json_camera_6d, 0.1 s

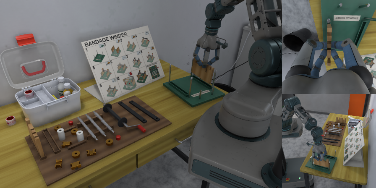R 323 -155 1202, -4 82 57, -97 -17 19, 15, tips 0 -17 156, 18 0 157, 0 18 157, -17 0 156. Base. Camera 624, 0 -85 -52
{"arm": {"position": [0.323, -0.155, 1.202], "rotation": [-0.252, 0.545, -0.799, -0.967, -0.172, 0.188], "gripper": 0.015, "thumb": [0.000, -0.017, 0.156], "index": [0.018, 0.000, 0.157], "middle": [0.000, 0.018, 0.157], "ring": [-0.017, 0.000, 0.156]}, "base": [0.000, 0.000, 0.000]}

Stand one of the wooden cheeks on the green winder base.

{"arm": {"position": [0.325, -0.151, 1.204], "rotation": [-0.261, 0.542, -0.799, -0.964, -0.184, 0.191], "gripper": 0.000, "thumb": [0.000, 0.001, 0.147], "index": [-0.010, -0.001, 0.139], "middle": [0.002, -0.010, 0.139], "ring": [0.008, -0.001, 0.141]}, "base": [0.000, 0.000, 0.000]}
